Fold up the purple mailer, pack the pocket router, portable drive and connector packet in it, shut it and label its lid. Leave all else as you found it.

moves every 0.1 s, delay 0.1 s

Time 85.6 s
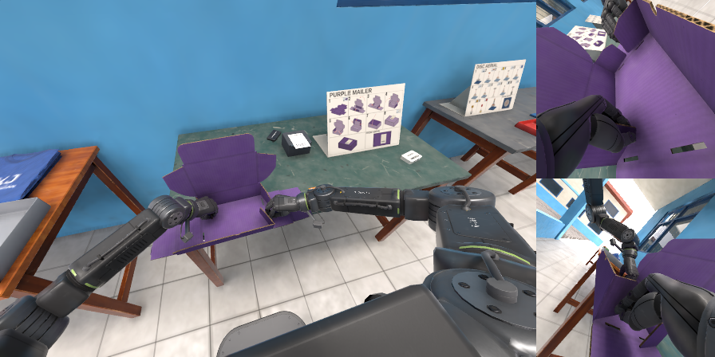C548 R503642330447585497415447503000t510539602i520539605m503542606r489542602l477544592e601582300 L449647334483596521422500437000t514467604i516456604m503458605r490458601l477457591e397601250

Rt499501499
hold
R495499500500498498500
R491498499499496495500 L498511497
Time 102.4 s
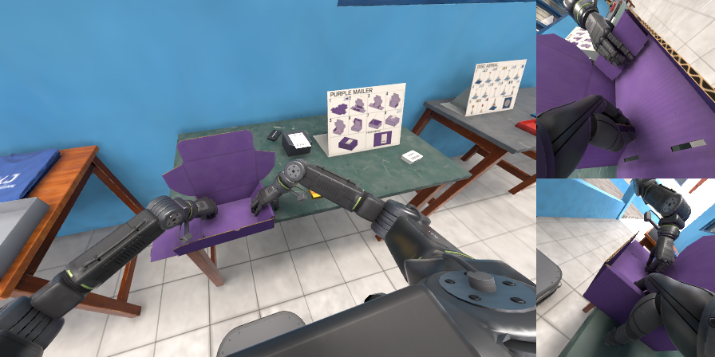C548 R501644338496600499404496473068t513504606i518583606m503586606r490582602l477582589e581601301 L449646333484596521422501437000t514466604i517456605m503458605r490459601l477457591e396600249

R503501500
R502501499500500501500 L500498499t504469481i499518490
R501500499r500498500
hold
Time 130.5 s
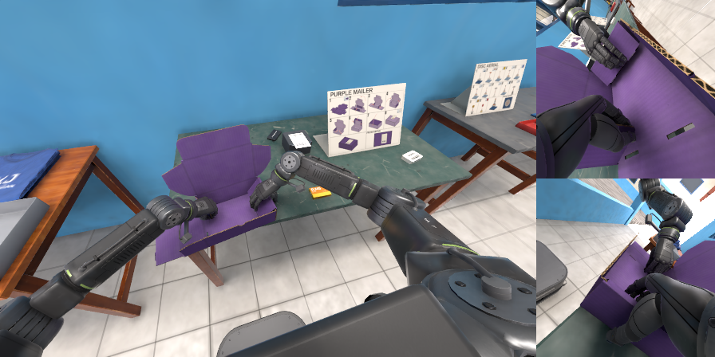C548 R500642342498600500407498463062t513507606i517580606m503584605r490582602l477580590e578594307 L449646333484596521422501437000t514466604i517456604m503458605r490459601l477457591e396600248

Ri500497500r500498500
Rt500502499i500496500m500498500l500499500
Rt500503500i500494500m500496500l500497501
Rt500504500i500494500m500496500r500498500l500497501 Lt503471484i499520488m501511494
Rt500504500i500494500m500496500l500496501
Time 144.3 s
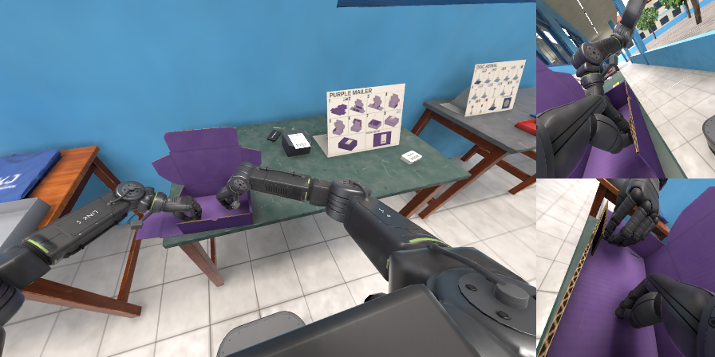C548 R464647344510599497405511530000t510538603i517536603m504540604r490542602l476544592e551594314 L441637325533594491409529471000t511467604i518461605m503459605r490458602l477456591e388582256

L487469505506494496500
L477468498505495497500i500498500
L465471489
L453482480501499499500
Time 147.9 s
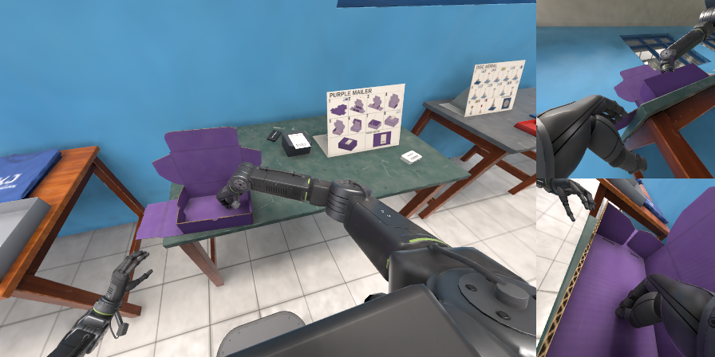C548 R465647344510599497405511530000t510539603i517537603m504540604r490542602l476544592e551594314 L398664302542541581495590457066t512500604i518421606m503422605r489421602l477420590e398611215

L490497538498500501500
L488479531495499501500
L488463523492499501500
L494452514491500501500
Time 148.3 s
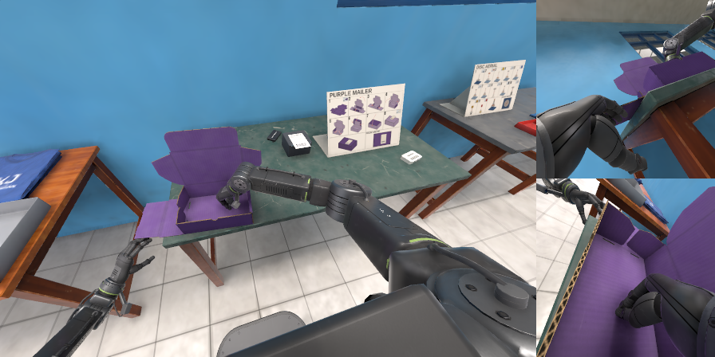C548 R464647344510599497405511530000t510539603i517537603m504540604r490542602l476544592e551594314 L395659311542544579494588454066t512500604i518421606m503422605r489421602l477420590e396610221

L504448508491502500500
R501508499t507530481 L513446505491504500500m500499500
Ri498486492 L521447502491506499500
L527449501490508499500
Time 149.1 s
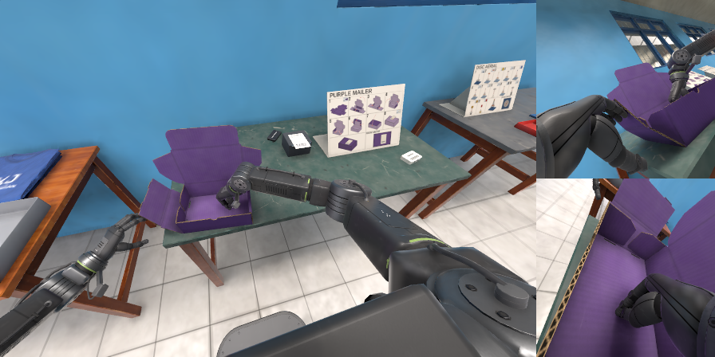C548 R464647345510599497405511530000t511540603i518537603m504541604r490542602l476544592e552594314 L409630314550561561486576436067t512501604i517422605m503421605r489420602l477420590e380585209

L549482512491512508500t500502500i501495500m500498500r500498500l500498499
L548490515493513510500m500498500
L543497517494513513500t500503500i501495500m500497500r500497500l499495498
L535504517495513515500
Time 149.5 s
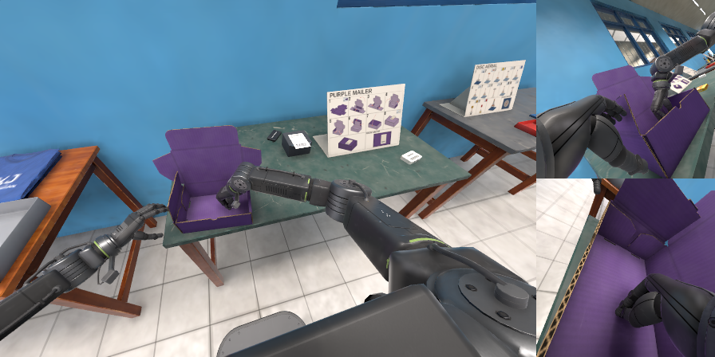C548 R464647345510599497405510530000t511540603i518537603m504541604r490542602l476544592e552594314 L426626318550573547467566432074t512504604i517416605m503418605r489418602l477419589e378582216

L528509514494514518500t500502500i501496499m500497500
L522514509494514520500r500499500l500498499
L517516506493514520500i501500500m500499500l501500500
L510516508492515520500t500499500i501501500m500501500
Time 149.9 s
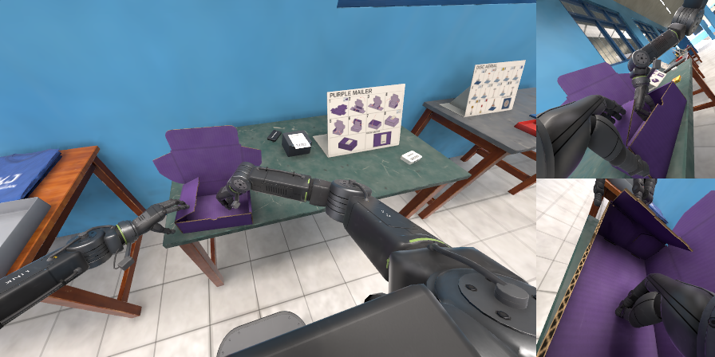C548 R464647344510599497405510530000t511540603i518537603m504541604r490542602l476544592e552594314 L432630321542583537447555435078t512505604i518413604m503416605r489416602l477416588e377577228

L503515512492516519500i500503501m500501500r500502500l500502501
L496513517491517518500t501490501i500507501m500503500
L492510517492515516500t501481502i499512502m500506501
L493506513494510511500t501477501i499513502m500507501
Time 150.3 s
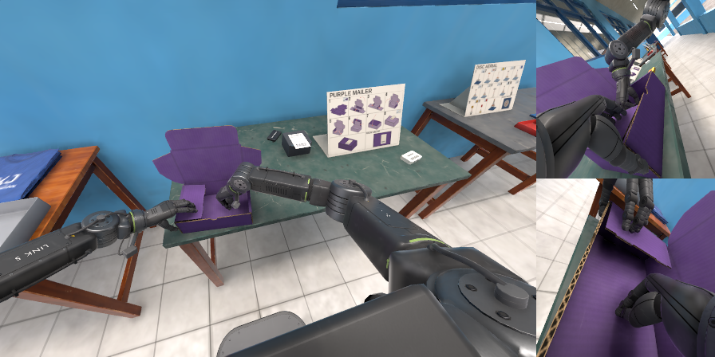C548 R464647344510599497405510530000t511540603i518537603m504541604r490542602l476544592e551594314 L432634324530593523427537442068t513499605i518420606m503417605r489418602l477418589e378570241

Lt500504499i500499499m500502500
Lt500511498i500495499
L500501501499501501500t500514497i500493498m500498499
Lt500506499m500499500
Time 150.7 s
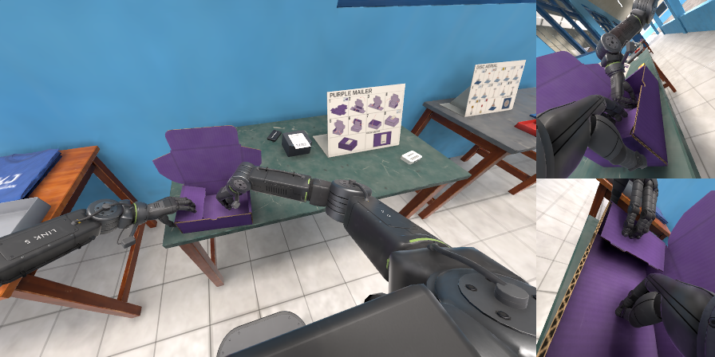C548 R464647344510599497405510530000t511540603i518537603m504541604r490542602l476544592e552594314 L431635326526595519423532445071t513502604i518419605m504419605r489418602l477418589e379569245

Lt500501500i500499500
hold
Lt500496501i500504501r500501500l500501501
L500502504499502502500t500492501i500505501m500502501r500506500l500505502
L500504508497505504500t500490501i500505500m500503500
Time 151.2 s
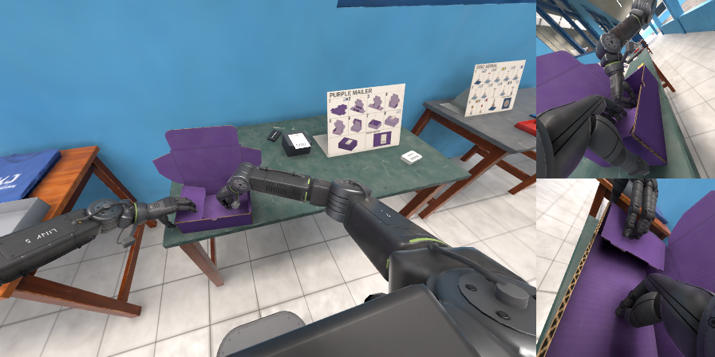C548 R464647344510599497405510530000t511540603i518537603m504541604r490542602l476544592e552594314 L431635326526595518423532445071t513502605i518419606m504418605r489418602l477419589e379568245

L500506511496508506500
L499507512496510507500i500503500m500503500r500501500l500502501
L499508511496510507500t500496500i500503500m500503500r500501500l500503501
L499507510496510507500i500503500m500503500r500502500
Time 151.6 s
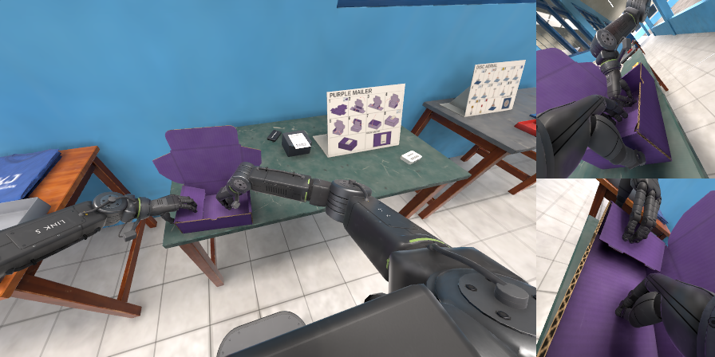C548 R464647344510599497405510530000t511540603i518537603m504541604r490542602l476544592e551594314 L430637329521597513416525451059t513494605i518424606m504421605r490422602l477423591e382568252

L498507508496510507500t500497499i500503500m500503500l500503500
L498506507497510507500t500497499i500503500m500504500l500502500
L498506506497510507500t500497499i500504500m500504500r500502500l500503500
L499505506497509507500t500496500i499506500m500505500l500504500
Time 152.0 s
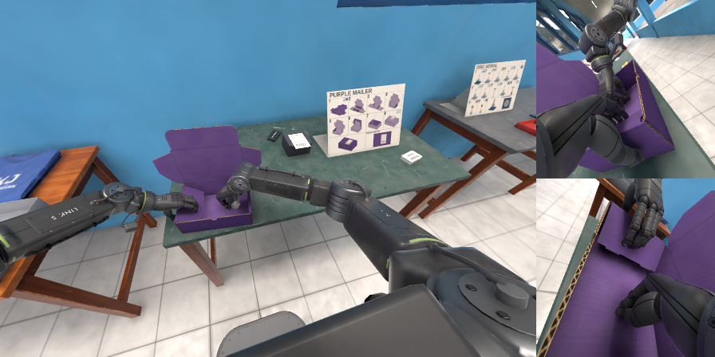C548 R464647344510599497405510530000t511540603i518537603m504541604r490542602l476544592e551594314 L430639331516599507410517461052t513490605i518427605m504424605r490423602l477427592e385568258

L499505506497509507500t500495500i499506500m499505500l500505500
L499505506497510507500t500495500i499506500m499505500r500502500l500504500
L498506506498509506500t500496499m500505500l500503500
L497507505499508505500t500496499i500505499m500505500l500503500
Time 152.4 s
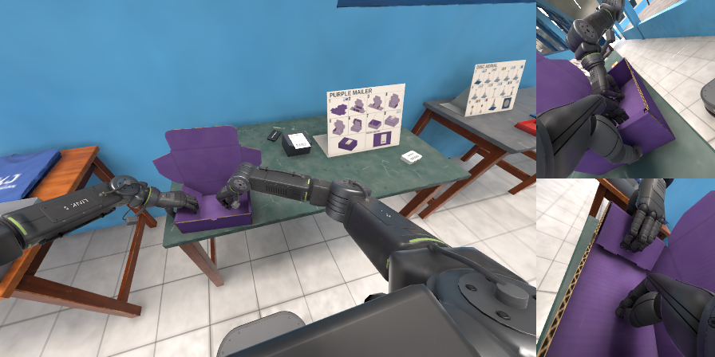C548 R464647344510599497405510530000t511540603i518537603m504541604r490542602l476544592e551594314 L429640333508600502405509472042t513485604i518432605m503430605r490426602l477433592e388567263

L497507504499506505500t500496499i500505499m500504500r500501500l500504500
L496507503499506504500t500496500i500505500m500504500r500501500
L496507503499506504500t500496500i500505500m500504500l500503500
L496507503499505503500r500501500l500503500
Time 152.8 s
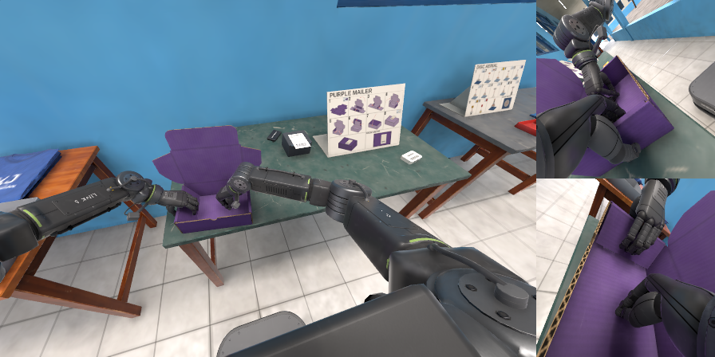C548 R464647344510599497405510530000t511540603i518537603m504541604r490542602l476544592e551594314 L428642334504600501402504478034t513481604i518436605m504434605r490427602l477437592e391568266

L497506502t500497500i500505500m500503500l500503500
R502507499 L497504501t500497500i500505500m500503500r499501500l500503500
R504495497 L497503500500501500500t500496499i500505499m500503500r499502500
R506479494500500500500 L497502500501500499500t500494499i499506499m500504500l500503500
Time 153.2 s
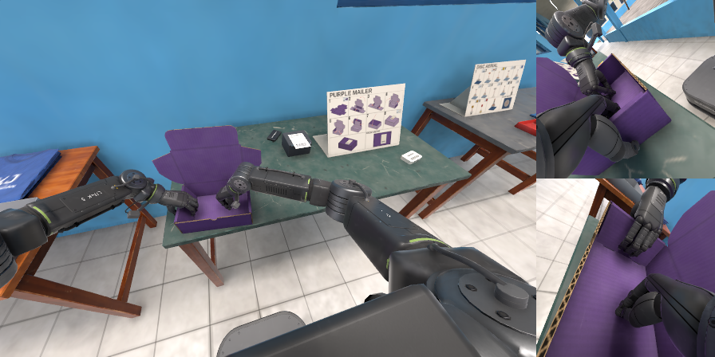C548 R464647344510599497405510530000t511540602i518537604m504541604r490542602l476544592e552594313 L427644334502600500402502481028t513478604i518439605m504437605r490428602l477440592e392569267

R509465492501498502500 L497502500t500493499i499507499m500504500
R511454491501495504500t507528482 L498501498501499498500t500493498r500502500
R514454492502491507500t505520488i499492495m500495497r500503500l500503500 L498501498t501491498i500507499m500504499
R515456495502488509500t503500498i500506500m500507500r500510501l499509501e527484505 L497502498t501489497i500508499m500505499r500502500
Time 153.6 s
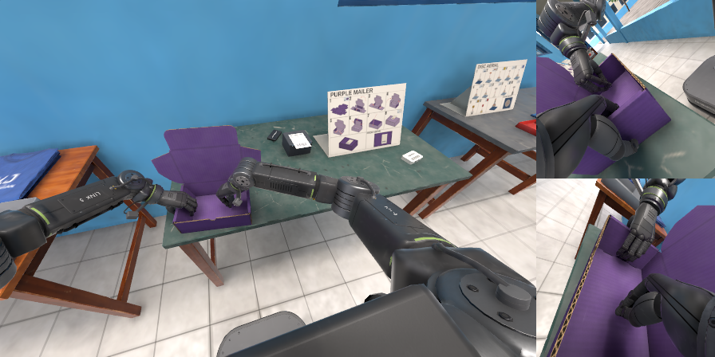C548 R468635341507600499404507526000t511541602i517538604m504542605r490543602l477544592e559591314 L426644334504600501402505481025t513476603i517440605m504439605r489430602l477441592e392569266

R523466498501484509500t502480503i501521502m500515501r500514500l499516500 L498502499500500499500t502488497i500509499r500502500
R532477501500481507500t503476503i501519502r500516500l500515500 Lt502487496i500510498m500506499r500502500
R539488503500479506500t503478503m500512500 L499501499t502487496r500502500
R541496504500478505500i500508500m500507500l501506500 Lt502486495i499511497r500503500
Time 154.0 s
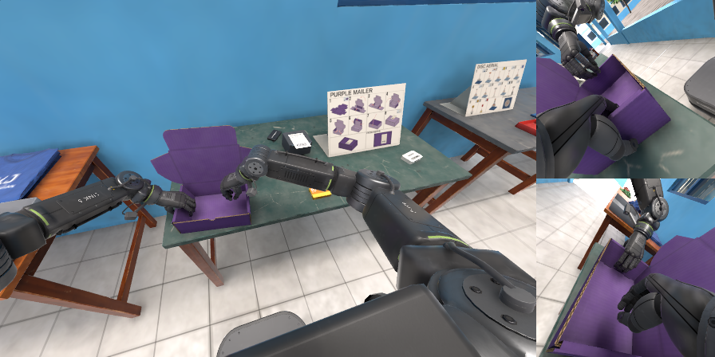C548 R476627341498600500400498507023t512521605i518556606m504557606r489559602l476560592e569587314 L426644334506600501402506481023t513475603i518441605m503439605r489432602l477441592e392570266

R533513503500482504500l501503500 L500500499t502485495m500506498
R523533502i500503500r500501500 L500499499t502484494i499512497r500503500
R512551500 Lt502483494m500507498r500503500l500502500
R506560500500498500500 L500498499t502481493i500513497m500508498
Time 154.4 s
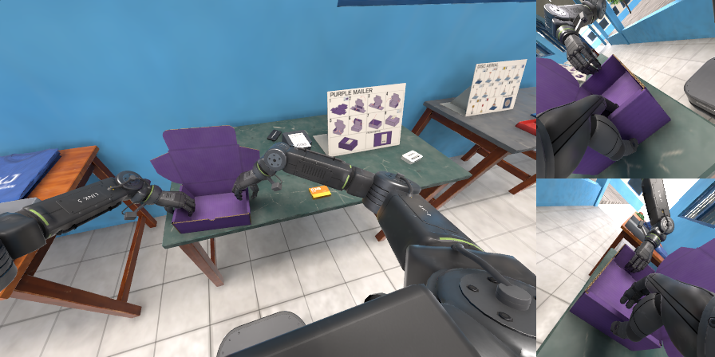C548 R484632342495600500400495492030t512518604i518560605m504561605r489561602l477563592e575590311 L425644334505600501402506481023t513475603i517441605m503440605r489435602l477441592e391569266

R503548499 Lt502479493i500514497r500503500
R502528498 Lt503478492i500515496m500508498r500503500l500502500
R501511498 Lt503476491i499515496m500509498r500503500
Lt503475490i499517495m500510497r500503500
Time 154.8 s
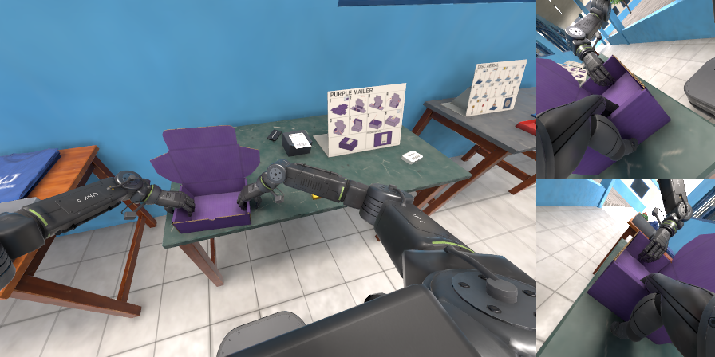C548 R485646342494600500401494491031t512517604i518561606m504561605r489561602l477563592e573594309 L426644334506600501402506481022t513475603i518441605m503440605r489438602l477442592e392569265

Li499518495m501511497r500503500l500503500
Lt503473488i499518494r501504499
Li499518494m501511496
Rl500500499 Lt504471486r500503500l500503499
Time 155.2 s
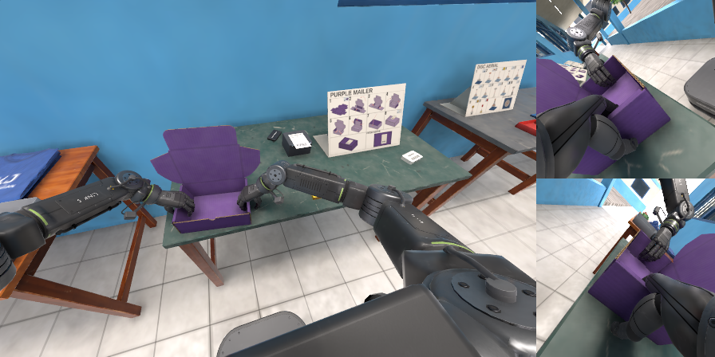C548 R485646342495600500401495491031t512517604i518561606m504561605r489561602l477563592e573594309 L426644334505600501402506481017t513473603i517444605m504443605r490442601l477444592e392569266

Lt504470486i500517495m500509497l501503499
Li500517494r500503500
Lt504471485i500517494m500509497r500504499
hold
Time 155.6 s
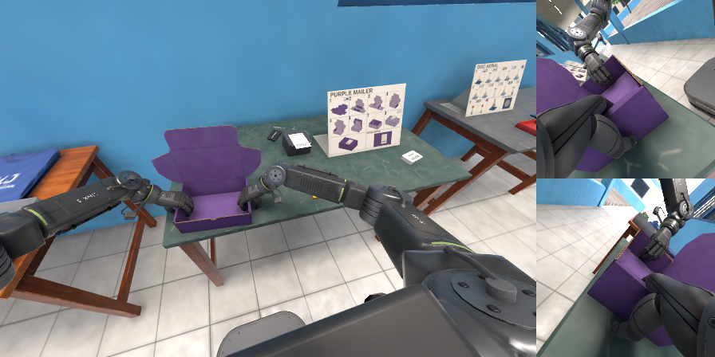C548 R485646342494600500401495491031t512517604i518561606m504561605r489561602l477563591e574595309 L425644334505600501402505481006t514467602i518449604m504447604r490444601l477446591e392569266

Rl500500501 Lt502480490i499515495m500507498
Lt502478488i498516493m500508497r500502500
Li498517493
L500498499t502482492i498514495m500507498r500501500
Lt501485493i498512496m500506498
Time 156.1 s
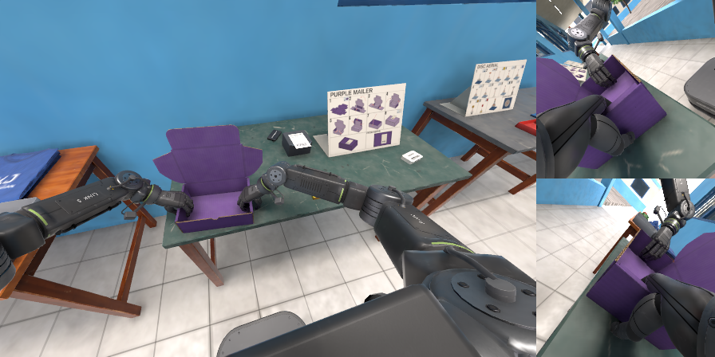C548 R485647342495600500401495491031t512517604i518561606m504561605r489561602l476563592e573595309 L426643334505600501402506481004t514466602i519450605m503448604r490447601l478446591e391569266

L500497499r500501500
hold
Lt502481491i500514494m501507497r500502500
Lt503478489i500516493m501508496l500501500
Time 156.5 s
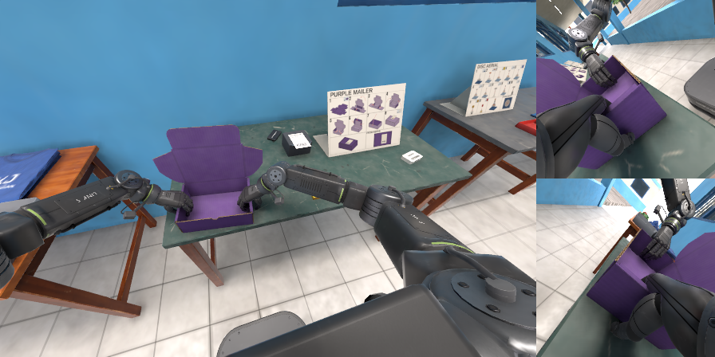C548 R485647342495600500401495491031t512517604i518561606m504561605r489561602l476563592e573595308 L426643334505600501402505481004t513466602i518450605m504449604r489447602l477446591e391569265

Lt504475487i500517493m501509496r501503499
Lt503478489i499515494
Lt502483492i498513495m500507497
Lt501485493i497512495r500502500
Lt501482491i498514494
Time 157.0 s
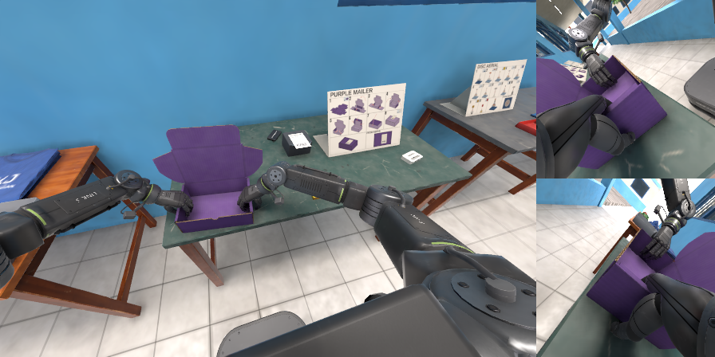C548 R485647342495600500401495491031t512517604i518561606m504561605r489561602l476563592e573595309 L426643334505600501402505481004t514466602i519450605m503449604r490447602l477446591e391569265

Lt502478489i499516493m500508496
Lt503475487i499517493m500509496r500504499l500502500
L500500500t502478489i498516493
L501506500t501483492i498513495m501507497r500503499
L501513499t501486494i498511496
L501519499t501489496i500510497m501505498r500502499
L501522499t501490496i500508497
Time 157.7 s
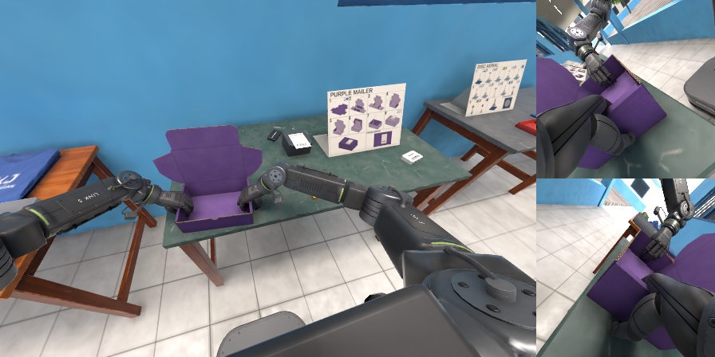C548 R485647342495600500401495491031t512517604i518561606m504561605r489561602l476563592e573595309 L426645334506600501402506481005t513467603i517450605m504449604r490448602l477447592e392570266

L500521499t501491497i500507498m500504499r500501500
L500513499t502489496m500502500
R500501501
L499511498t501489496
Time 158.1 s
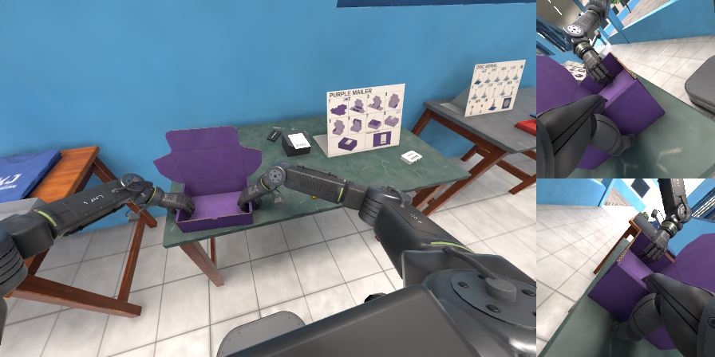C548 R485647343495600500401495491031t512517604i518561606m504561605r489561602l476563592e572595310 L425647335505600503402506481005t513468603i518451605m504450604r490449602l477448591e392572268

L499512498i499505498
L499513498
Lt501490496
hold
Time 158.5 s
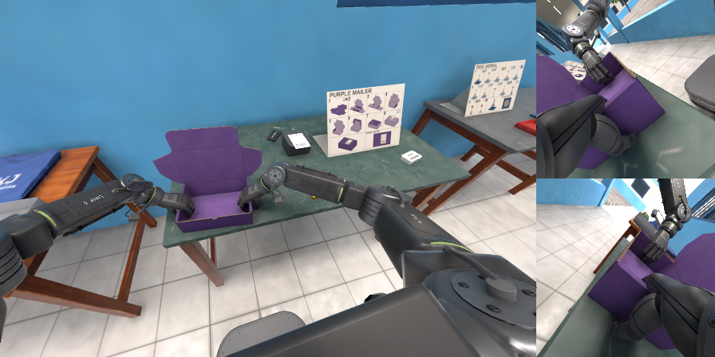C548 R485647343495600500401495491031t512517604i518561606m504561605r489561602l476563592e572595310 L425647335505600503402505481005t513468603i517451604m504450604r490449602l477448591e392572268

hold
R500500501499500503500t500505500i500494500m500495500r500495500l500496500 L499509498498499497500t500495499i500503500m500501500
R501499502499501505500 L498506498497499495500t500500501i500500501m500499500
R502497503499501507500i500494500m500495500r500495500l501496500 L497503498497499492500t500501500i500499500r500499500l500499500
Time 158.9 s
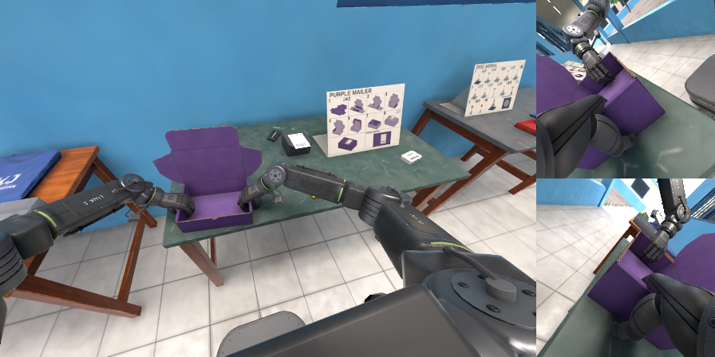C548 R485647343493600500401493491024t513520604i518557606m504558605r489558602l476560592e573595309 L426647335506600503402507481007t513470603i517451605m504450604r490449602l477448591e392572267

R503497503499501508500t500504500i500496500m500495500r500495500l501495500 L497501498498499492500
R503501502t500504500 L497504498498499493500
R502506500t500499500m500499500l500500499 L497508498
R502510500t501507498i500495498m500498499l500499500 L496512497t501496499
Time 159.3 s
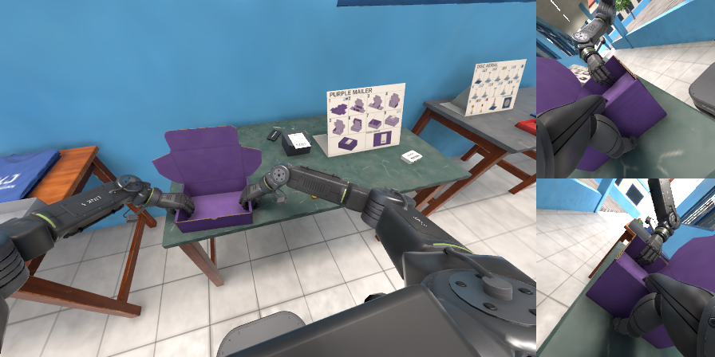C548 R485646343487599500401487491017t513524604i518553606m504553605r489553602l477557592e574596308 L426647335512599502403512481010t512472604i517450605m504449604r490448602l477447591e392574267

R502512500t501515495i500491497m500495498l500499500 L496515497
R502512501t502519494i500490497m500494498l500499500 Lt501495499
Ri499492498r500494500l500499500 L496515498t501494499
R502512501t501510497i499495499m500499500r500493500 Ll501500500
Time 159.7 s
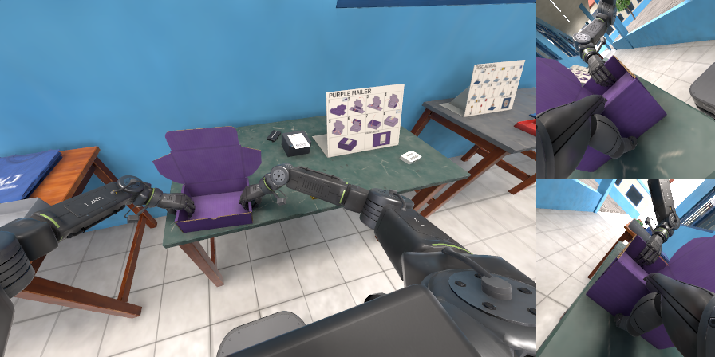C548 R484647344487599500401487491006t513530603i517547604m504549604r489551603l477557592e573597309 L426647336512599503403512481010t512472604i517450605m504449604r490448602l476447591e393575268

Rt501507498i500497499 Lt501493498
Rt500503499i500498499m500501500r500497499
Rt500501500i500499500r500497499 Lt501492498
Rt500499500i500501500m500502500
Lt501491498
R506511500498500501500t500503499i500499499m500500501 L499514495t500501500i501502501m499503501r500504500l501499500
R511510498498498501500t501509498i500496499m500498500r501496499 L506512491497497497500t500502501l500499500
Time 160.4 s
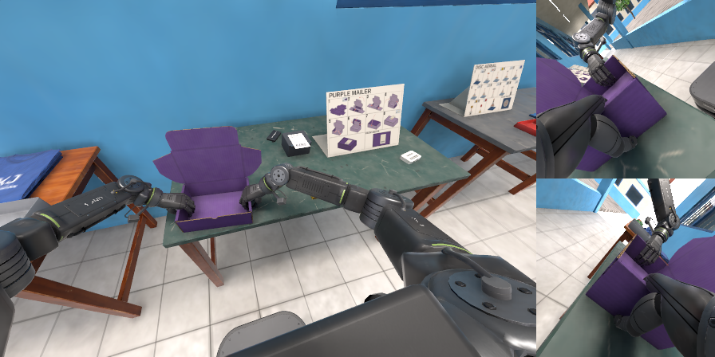C548 R484647344487599500401487491010t513528603i518548604m504551604r489549603l476557592e573597309 L426647336511599504402512481010t513472604i517450605m504449604r490448602l477447591e393574268

R517509496499497500500t501511497i500495499l501499500 L512511486497496497500i500503501m500503501
R522509494499497500500t501511497i500494499m500497499 L518510483497496498500i500505500m500505500r500504500
R525508493499497501500i499493498m500497499 L521508480498496498500i500506500m500505500r500504500
R526507493499497502500t501510497e520498492 L523507480498496499500m500505500r500504500
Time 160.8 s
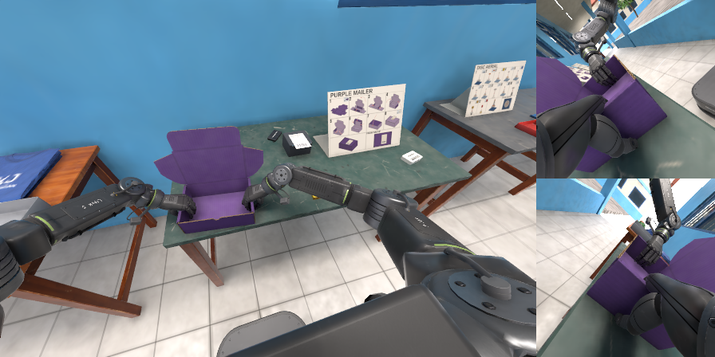C548 R489646343488599500402488487006t513531603i518548605m504550605r489550603l477556592e578596307 L431647333512599503403512478009t512475605i518454606m503453605r490453602l475447591e391573264

R525506493499496502500t501511496i499492497m500497499 L522506481498495499500t501494498m500500499
R524505494499496501500 L521505483498495499500t502488497i499505497m500502498r500501499
R523504493499497501500m500497499 L521503482498496499500t502483494i499508496m500503497r500502499
R524503493500497501500 L522502482498496499500t502483495
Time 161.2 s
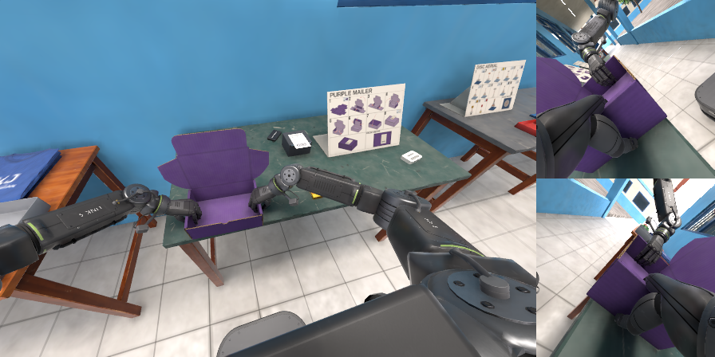C548 R496646340488599499402488482005t513530603i517548605m503549605r489549603l477556592e583594305 L438647327511599504404512473006t512473605i518455606m503454605r489453602l476446591e388570261

R523502493500497502500 L522501483499496499500i499509496m501504498
R523501494500497502500 L522499484499495499500m501505498r501503499
R519501494500497501500 L518499485
R513501496 L512499490
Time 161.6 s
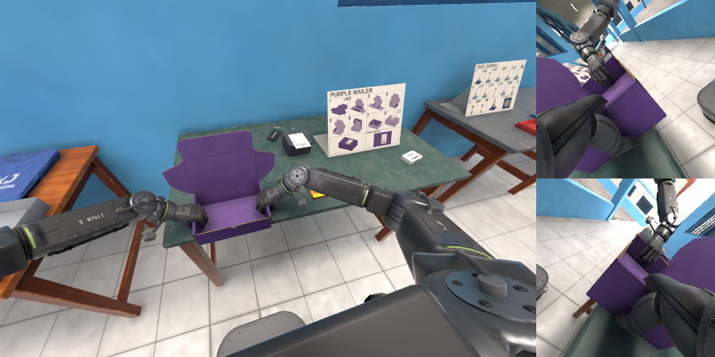C548 R501646338488599499403488478005t513530603i517547605m503549605r489549603l477556592e588593302 L444646322511599504406511469005t512472605i517455606m504454605r489453602l476446591e387568259

hold
hold
L500500498
hold
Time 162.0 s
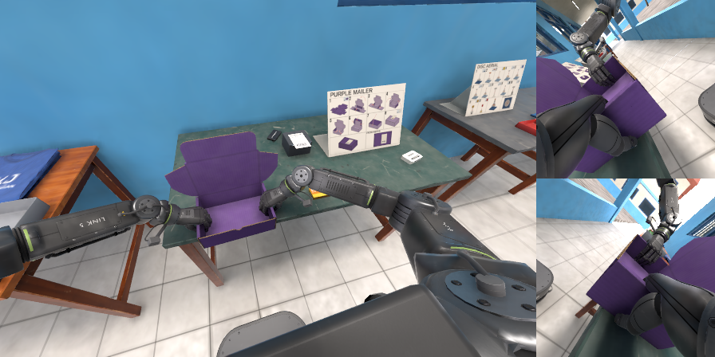C548 R503646337488599499403488477005t513530603i517547605m503549605r489549603l477556592e589593302 L446646320511599504406511468005t512472605i517455606m504454605r490453602l476446591e386567259

B501501500
B508505499
B520514497
B532523495
B540528494
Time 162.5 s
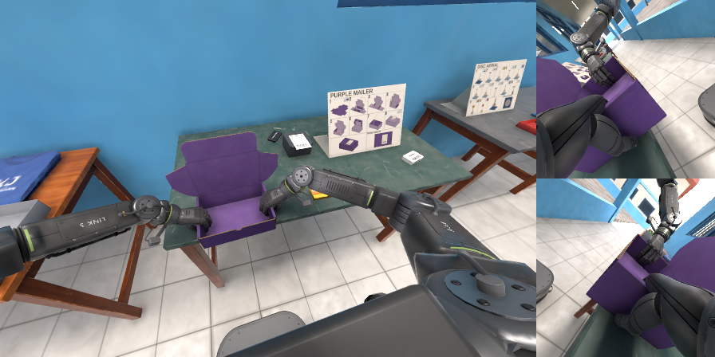C548 R502646338487599499404487477005t513530603i517547605m503549605r489549604l477556592e585593305 L445646321510599504406511468005t512472605i517455606m504454605r490453602l476446591e382568263

B542529495
B537526495
B526518496
B512508498
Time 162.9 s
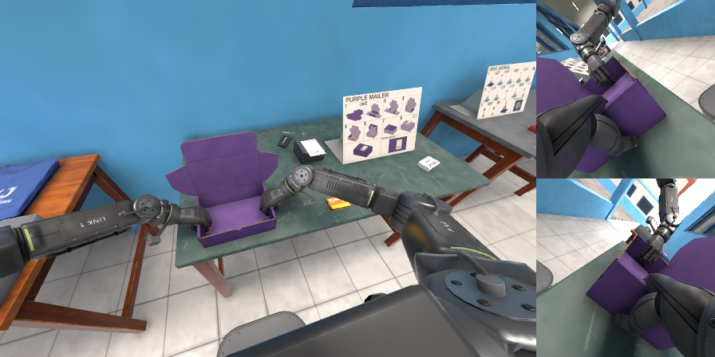C548 R504646336488599499403488477005t513530603i517547605m503549604r489549603l477556592e591593301 L447646320511599504406512468005t513472605i517455606m504454605r490453602l476446591e388567259

hold
Lt500484495i500508497
R503501500
hold
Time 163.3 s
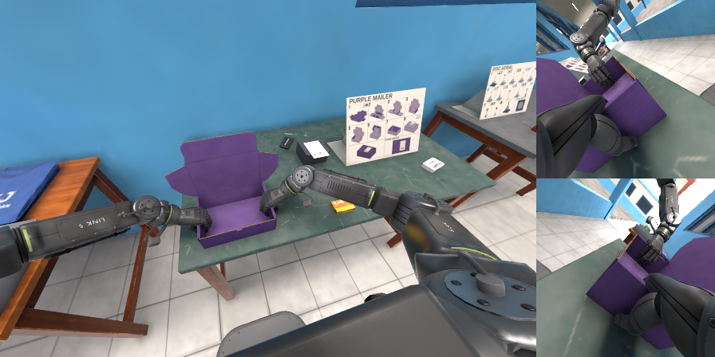C548 R503646337488599499403488477005t513530603i517547605m503549605r489549603l477556592e588593302 L446646320511599504406511468005t512472605i518455606m504454606r490453602l476446591e386567260

hold
hold
hold
R500500499500500500500 L500499499500500500500
hold
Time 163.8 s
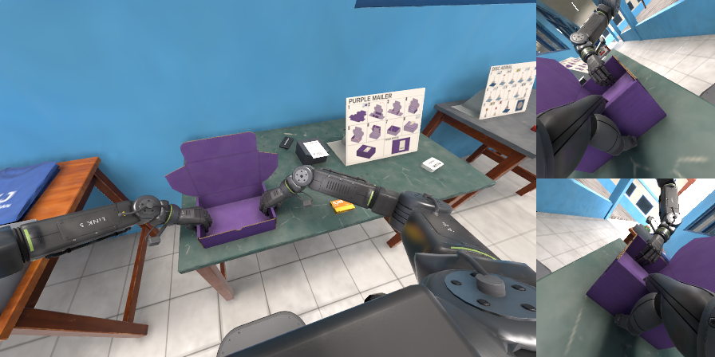C548 R503646337488599499403488477005t513530603i517547605m503549605r489549603l477556592e589593302 L446646320511599504406511468005t512472605i518455606m504454606r490453603l476446591e386567260

hold
hold
R500499499500500500500 L500499499500500500500
hold
Rt501512496i500494498m500497499l499500500
